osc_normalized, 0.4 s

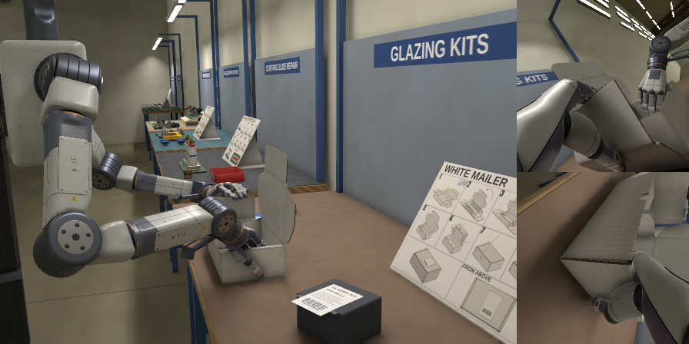R 447 -290 19, 54 -26 -80, 33 94 -8, 5, tips 15 36 123, 20 55 124, 4 56 124, -12 56 122, -27 56 109. L 504 -39 106, 6 -84 -53, -4 53 -85, 96, tips 14 14 122, 21 -106 124, 4 -106 126, -13 -107 122, -28 -105 102. Base. Camera -102 -1285 480, 48 86 -18, 87 -49 -3

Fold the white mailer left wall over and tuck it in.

[0.000, 0.000, 0.000, 0.000, 0.000, 0.000, 1.00, 0.000, 0.000, 0.000, 0.000, 0.000, 0.000, 0.000, 0.000, 0.000, 0.000, 0.000, 0.000, 0.000, 0.000, 0.000, -0.063, -0.161, 0.086, -0.134, -0.014, -0.001, -1.00, -0.001, -0.017, 0.006, 0.001, 0.009, 0.005, 0.000, 0.007, 0.000, -0.001, 0.033, 0.000, -0.001, 0.026, 0.012, 0.000, 0.000, 0.000]
